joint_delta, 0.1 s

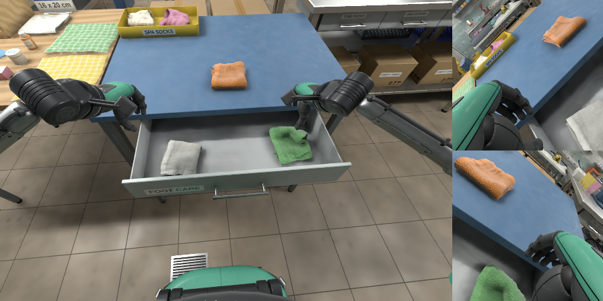R joints 36 56 -39 113 29 -64 48, 547 -249 838, 14 0 -99, 99 -2 14, 68, tips 15 6 124, 21 89 125, 4 89 125, -12 89 122, -27 91 108. L joints 36 55 -34 123 37 -67 37, 512 179 889, 14 -4 -99, -96 23 -15, 37, tips 15 -21 124, 21 -72 125, 4 -73 125, -12 -73 122, -28 -75 109. Torso joints 226. Base. Head -5 47. Camera 136 -13 1266, 57 -5 -82, -8 -100 1

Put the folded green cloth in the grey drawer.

R489482484506429455583504t500498500i500502500m500502500r500503500l500502500 L499500499499499501500501t500500500i500500500m500499500r500500500l500500500 B500500500
